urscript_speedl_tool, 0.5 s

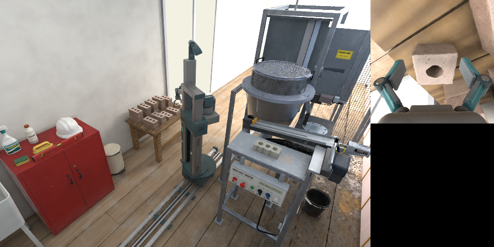R -116 1501 2850, -2 100 -1, -90 -2 -44, 96. Base. Camera 2127, 0 55 84, 100 0 0

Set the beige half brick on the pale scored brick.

speedl(in_tool([-0.042, 0.008, 0.010, 0.03, -0.02, 0.00]), a=5)
rq_move(0)
set_base([0.000, 0.000, 0.000])
